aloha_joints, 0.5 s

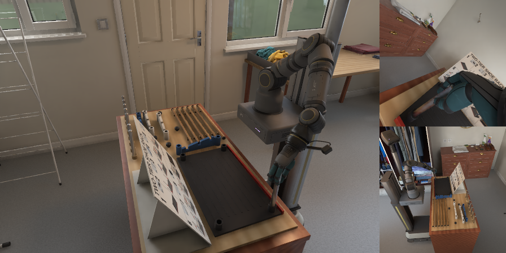R joints -105 43 -43 97 -27 25 86, 320 465 156, 14 9 -99, 96 25 16, 9, tips 14 31 103, 19 52 103, 3 53 102. Torso joints 586. Base. Camera 754 925 704, -25 -82 -51, -95 30 -2
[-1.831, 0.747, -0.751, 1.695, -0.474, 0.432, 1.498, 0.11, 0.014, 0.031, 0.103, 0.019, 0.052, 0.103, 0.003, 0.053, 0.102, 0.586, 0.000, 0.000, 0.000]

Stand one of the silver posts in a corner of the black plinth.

[-1.830, 0.810, -0.751, 1.694, -0.466, 0.388, 1.537, 0.00, 0.013, 0.040, 0.100, 0.018, 0.049, 0.102, 0.004, 0.049, 0.100, 0.586, 0.000, 0.000, 0.000]
